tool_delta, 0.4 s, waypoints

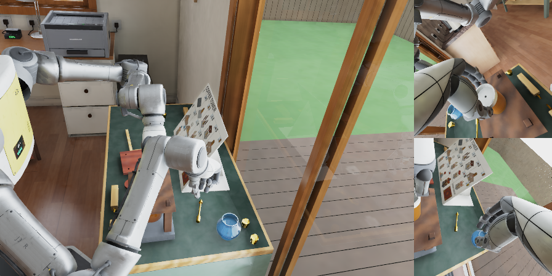R 38 634 649, 0 100 0, 54 0 84, 18, tips 16 33 134, 26 67 135, 7 68 136, -11 44 71. L -120 650 728, -1 100 0, -21 0 98, 50, tips 13 -16 134, 26 -82 135, 6 -83 135, -11 -46 60. Base. Camera 866, 5 57 82, 100 -9 0

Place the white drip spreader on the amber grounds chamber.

R500500500500500500515t498491500i500509500m500509500r500500499 L500500501500500500487t500500500i500499500r500500500 B500500500
